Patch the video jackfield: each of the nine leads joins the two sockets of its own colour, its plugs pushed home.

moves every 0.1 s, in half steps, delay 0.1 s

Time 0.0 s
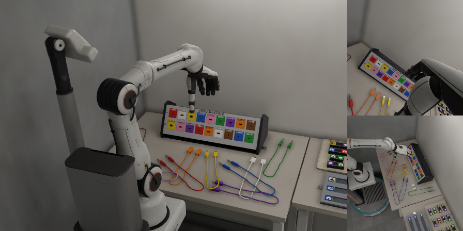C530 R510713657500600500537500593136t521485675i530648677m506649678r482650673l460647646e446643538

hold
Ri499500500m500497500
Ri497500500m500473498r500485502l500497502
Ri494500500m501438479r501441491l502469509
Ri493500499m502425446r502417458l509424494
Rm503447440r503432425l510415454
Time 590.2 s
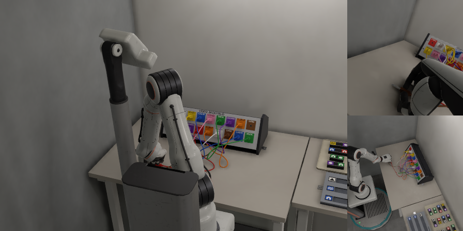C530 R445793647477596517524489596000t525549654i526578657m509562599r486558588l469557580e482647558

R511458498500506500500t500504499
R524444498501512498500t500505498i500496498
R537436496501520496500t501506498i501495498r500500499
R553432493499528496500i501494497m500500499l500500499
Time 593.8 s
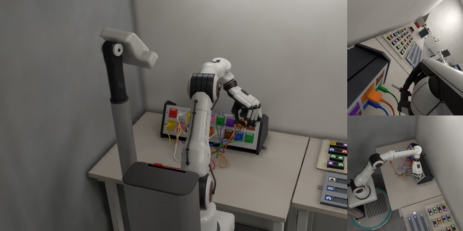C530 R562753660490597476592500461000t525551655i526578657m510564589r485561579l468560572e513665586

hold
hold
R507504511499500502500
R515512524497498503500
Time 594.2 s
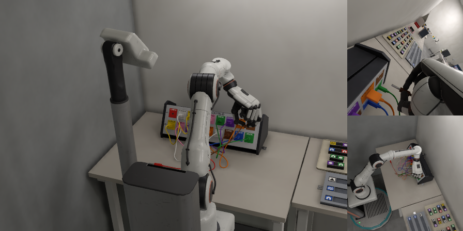C530 R562753660490597476592500461000t525551655i526578657m510564589r485561579l468560572e513664586

R519516530496498505500
R516514527498498506500r500501500l501500500
R510508514t503516492i503485492
Rt503519490i504483490
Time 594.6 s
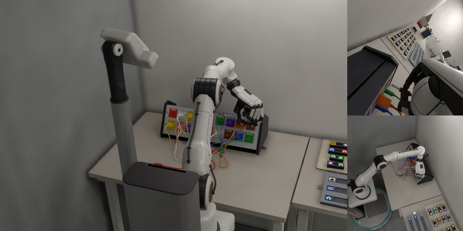C530 R565757667487595473592502462000t525551655i526578657m510564589r485561579l468560572e516673593

R501496498m500500499
Rt503514493i503487493r500501499
hold
R504500501t502513493i502488493
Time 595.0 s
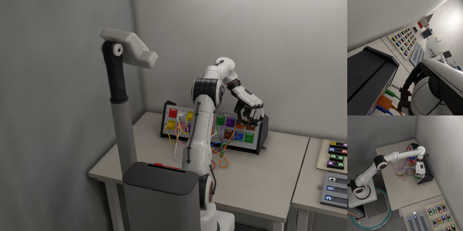C530 R565757667487596474592502462000t525551655i526578657m510564588r486562579l469560572e516673593

R504502506501500498500
R506504508
R505506510
R506504508
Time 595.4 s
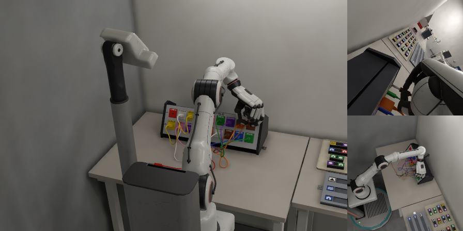C530 R567758669488596474592502462000t525551655i526578657m510564588r486562579l469560572e517675595

R503502503
hold
R501498498
hold
hold
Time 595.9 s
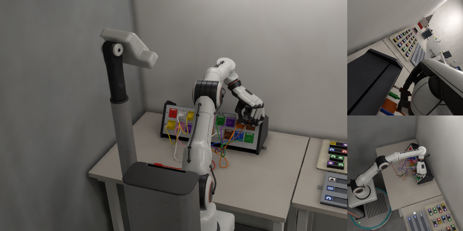C530 R567758670488596474592501462000t525551655i526578657m510564588r486562579l469560572e517676596

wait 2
R502500501
R503502503
R504502506
R502502505
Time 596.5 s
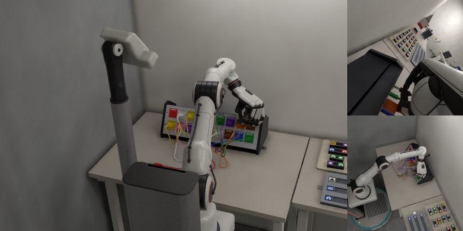C530 R567759670488596474592501462000t525551655i526578657m510564588r486562579l469560572e517677596

Rt503515492i503486492
R502500501t503518491i503484491m500500501
Rt503520489i504481489
Rt504523487i505479486
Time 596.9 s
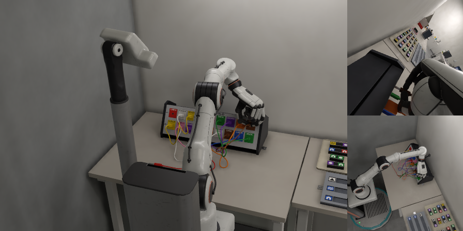C530 R567759671488596474592501462000t525551655i526578658m510564589r486562579l469560572e518678597

Rt504525485i505477484
Rt505528483i506474482
Rt504523487i505479486
Rt501509496i501491496
R500498500t500499500i500501500
hold
